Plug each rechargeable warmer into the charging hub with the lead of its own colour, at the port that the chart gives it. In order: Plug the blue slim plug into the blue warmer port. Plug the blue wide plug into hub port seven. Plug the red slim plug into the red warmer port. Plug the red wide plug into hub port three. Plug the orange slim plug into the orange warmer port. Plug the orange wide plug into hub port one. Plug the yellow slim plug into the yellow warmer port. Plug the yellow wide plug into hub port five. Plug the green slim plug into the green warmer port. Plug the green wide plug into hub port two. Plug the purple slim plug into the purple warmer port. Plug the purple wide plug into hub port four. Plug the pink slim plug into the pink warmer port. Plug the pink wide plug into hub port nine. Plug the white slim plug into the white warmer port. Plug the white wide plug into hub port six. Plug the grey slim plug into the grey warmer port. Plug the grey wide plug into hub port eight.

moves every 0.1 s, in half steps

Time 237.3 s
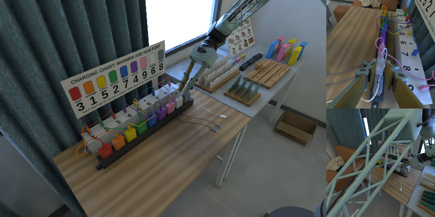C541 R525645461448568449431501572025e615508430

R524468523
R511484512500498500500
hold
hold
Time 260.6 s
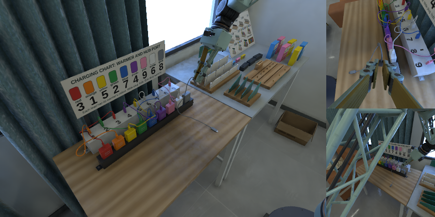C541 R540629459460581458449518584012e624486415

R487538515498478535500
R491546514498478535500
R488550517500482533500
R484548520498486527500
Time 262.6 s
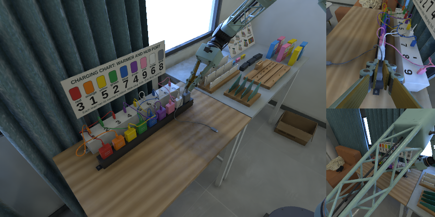C541 R533649468446565447430500572012e620514437

hold
hold
R500514500
R500516500
hold
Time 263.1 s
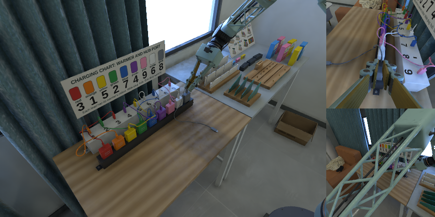C541 R533650468446565447430500572012e620514437

R500514498
R500512500
hold
hold
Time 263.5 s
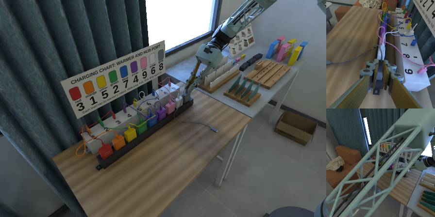C541 R533650468446565447430500572012e620514437

R500508500
R500506500
R500504500
R500500500501498498513
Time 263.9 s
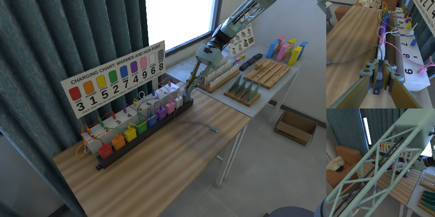C541 R533650468446566448431500572012e620514437

hold
hold
hold
R500500500
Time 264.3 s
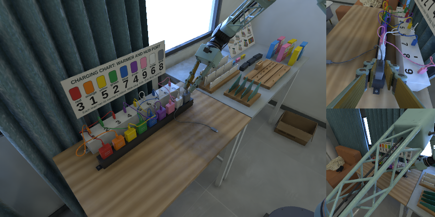C541 R533650468447566447430500571025e620514437

R505494505
R513486511
R524470523
R533458533
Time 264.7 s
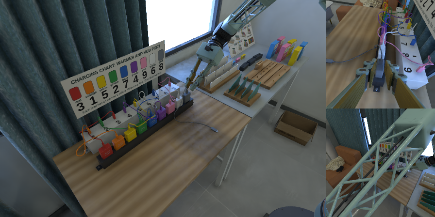C541 R535647470447566448430500571025e622513437

R532458531
R524468523
R513484511
hold
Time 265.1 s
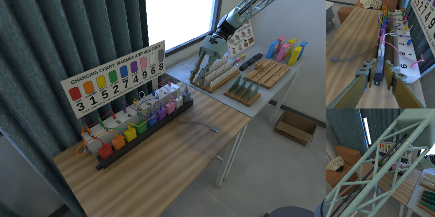C541 R540640476447567448430500571025e626510437

hold
hold
R499498496499504496500
R501494494500506492500
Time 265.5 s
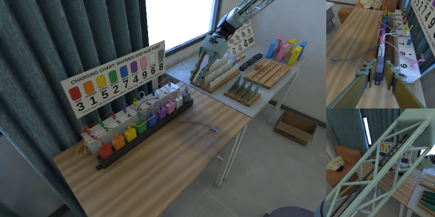C541 R540640475447567448431501572025e626510437

R501484485501510485500
R504478481501514479500
R504472474502518473500
R504472472500520467500
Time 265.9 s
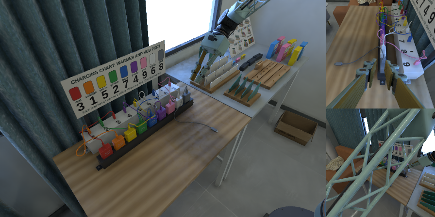C541 R541637472451573453439510579025e626501430

R501470471500520465500
R502468473500520465500
R504470472500520465500
R503474470500520465521
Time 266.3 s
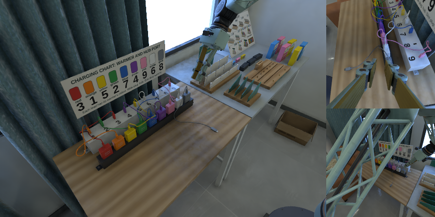C541 R542631466462583459456522587025e623491419

R504482466500520465500
R508490463500520465500
R511500460500520465500
R514508457500520465500
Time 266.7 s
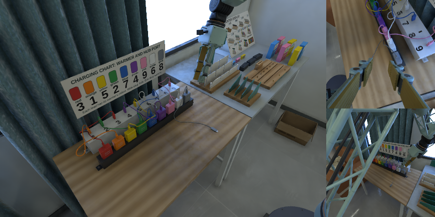C541 R543628459477590464476531592046e619485410

R516514455500520465500
R517514453500520465500
R517514453500520465500
R518516455498520466500
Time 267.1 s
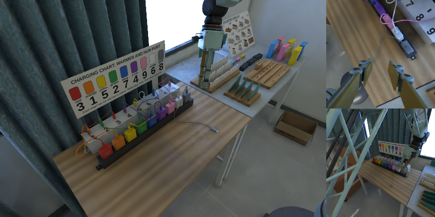C541 R547631450493594467498533594046e614483404

R518518455498520466500
R518520455498520466500
R517518453500520465500
R516518455500520465500
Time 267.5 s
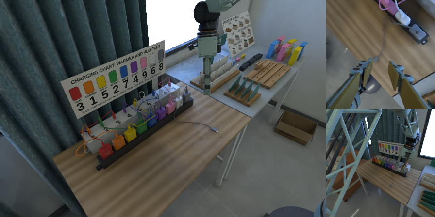C541 R551634441509594466520531593046e608484400

R515518453498520466500
R516520455498520466500
R518520456498520466500
R518520456498522466500
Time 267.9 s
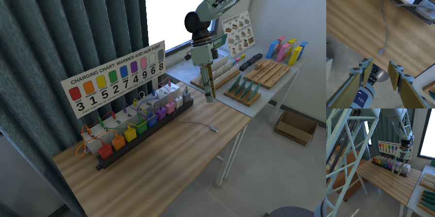C541 R554638431525590464541524588046e600489398

R517528459498522466500
R514538464496522466500
R509550469496520466500
R508562473498520466500
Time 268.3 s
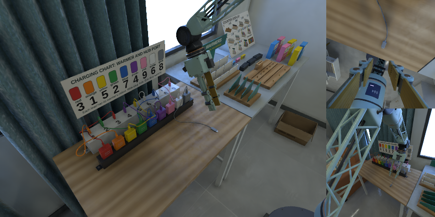C541 R557645424539582458559513580046e591498400

R507566478499518469500
R504558485498516474500
R503542489498512482500
R501528494500508490500
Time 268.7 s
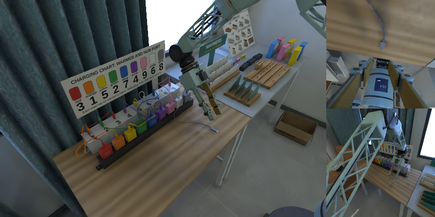C541 R558657420549573452569501572046e582513405

R503512495501504496500
hold
hold
hold
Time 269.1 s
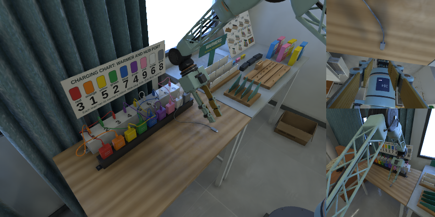C541 R558658420549572452570499571046e581515406

R498512500500500500482
R498530500
R500554500
R500566500500502500500
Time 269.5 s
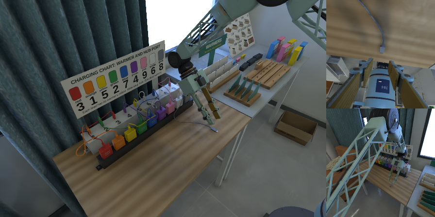C541 R558664420550572451570499571046e579519407

R500564502500502502500
R499550502
R500532500
R498516500
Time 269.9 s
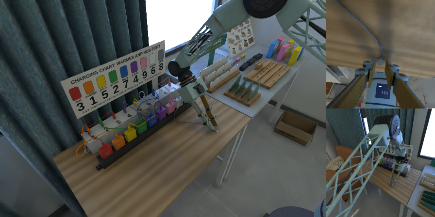C541 R558674420550571450571500571028e576527410

R500504500
hold
hold
hold
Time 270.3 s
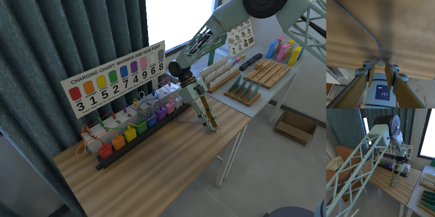C541 R558675420549572451571500571028e576526410

hold
R500500500500500500472
hold
hold
hold
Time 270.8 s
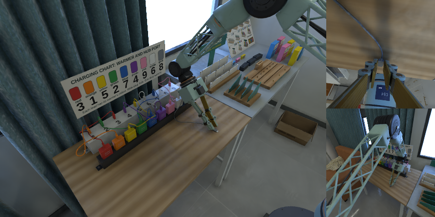C541 R558675420549572451571500571017e576526410

hold
hold
hold
R500504500
R500508500
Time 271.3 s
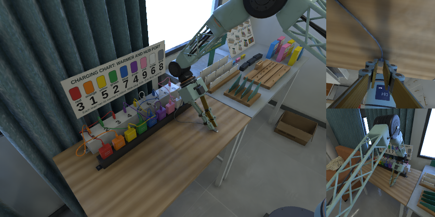C541 R558675420549572451571500571016e576526410

R500512500
R500514500
hold
hold
R500506498503498503500
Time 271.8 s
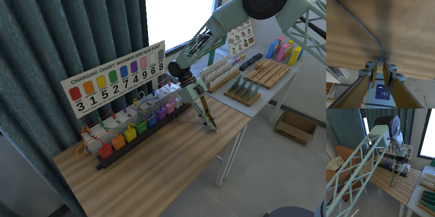C541 R558675420549571450571500571016e576527411

R500496500501496506500
R499474504503492512500
R497450511502490516500
R495428522502486524500
